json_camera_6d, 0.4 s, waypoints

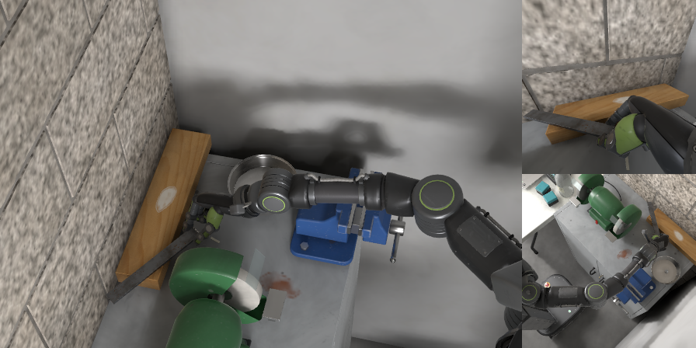R -136 118 1753, -48 81 33, -64 -58 51, 10, tips 17 32 114, 19 67 113, 6 51 61, -12 47 55, -26 45 51. Camera 2421, -3 -60 -80
{"arm": {"position": [-0.136, 0.118, 1.753], "rotation": [-0.603, -0.036, -0.797, -0.637, -0.579, 0.508], "gripper": 0.010, "thumb": [0.017, 0.032, 0.114], "index": [0.019, 0.067, 0.113], "middle": [0.006, 0.051, 0.061], "ring": [-0.012, 0.047, 0.055], "little": [-0.026, 0.045, 0.051]}}

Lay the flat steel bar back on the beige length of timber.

{"arm": {"position": [-0.130, 0.103, 1.764], "rotation": [-0.629, -0.047, -0.776, -0.597, -0.610, 0.521], "gripper": 0.000, "thumb": [0.023, 0.064, 0.098], "index": [0.023, 0.039, 0.104], "middle": [0.006, 0.051, 0.061], "ring": [-0.012, 0.047, 0.055], "little": [-0.026, 0.045, 0.051]}}
